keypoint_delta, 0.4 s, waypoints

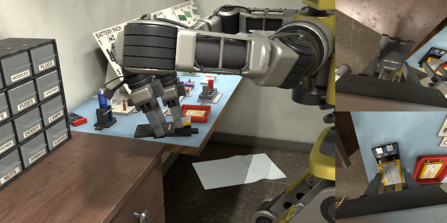R 16 444 1026, 25 97 -2, 7 0 100, 57. L -37 381 848, 34 94 -2, 6 0 100, 64. Base. Camera 488, -2 37 93, 100 5 0

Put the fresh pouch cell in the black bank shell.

R500519501500499504500499495 L500500500500500490501500510 B500500500
